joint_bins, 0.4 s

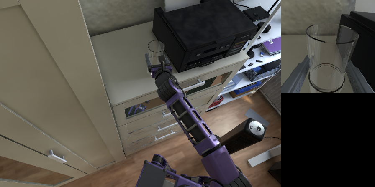R joints 135 5 97 90 -52 26 -131, 418 -464 1352, 50 -81 -30, -85 -53 1, 64. Torso joints 49. Camera 272 78 1981, 18 -46 -87, -92 -39 2

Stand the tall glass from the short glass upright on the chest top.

45 142 70 102 113 155 128 176 128
